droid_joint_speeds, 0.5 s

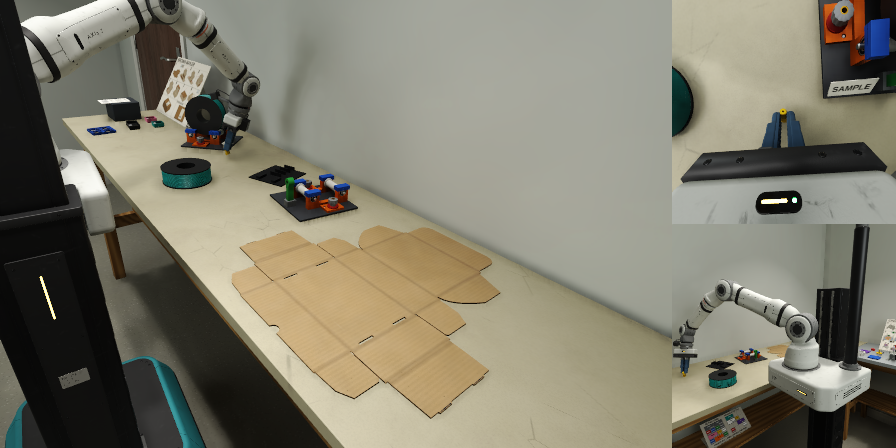R joints 65 63 69 21 58 -126, 397 -554 861, 21 25 -94, 76 -65 0, 8. Torso joints 571. Base. Camera -932 -67 1294, 72 -52 -46, -56 -82 5

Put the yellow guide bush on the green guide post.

[-0.44, -0.15, 0.42, -1.75, -0.49, 1.71, 1.00, 0.000, 0.000, 0.000, 0.000]
